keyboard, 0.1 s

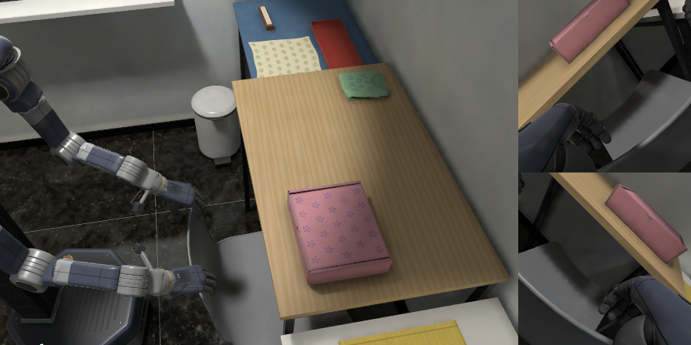R -188 1172 546, 11 99 5, 91 -12 41, 43, tips 15 18 124, 21 76 125, 4 76 125, -12 77 122, -27 79 109. L -234 1174 787, 12 99 -1, -99 12 5, 41, tips 15 -18 124, 21 -74 125, 4 -75 125, -13 -77 121, -27 -79 109. Base. Camera 1996, -1 78 63, 100 1 0

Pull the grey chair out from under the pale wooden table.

R> d2 f17 w1 L> d2 f17 s1 z2
